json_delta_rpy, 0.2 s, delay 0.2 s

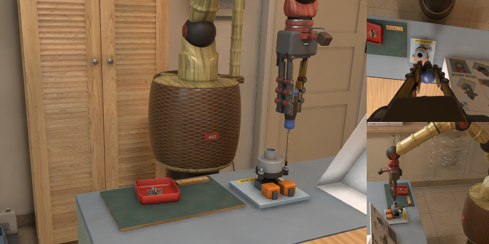R 690 -1 238, -1 0 -100, -23 97 0, 31. Base. Camera 1520 -568 445, -91 32 -26, 32 95 2

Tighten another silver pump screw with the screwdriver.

{"arm": {"position": {"x": -0.2, "y": -0.2, "z": 4.8}, "rotation": {"roll": 0.3, "pitch": -0.4, "yaw": 8.8}, "grip": 0.16}}
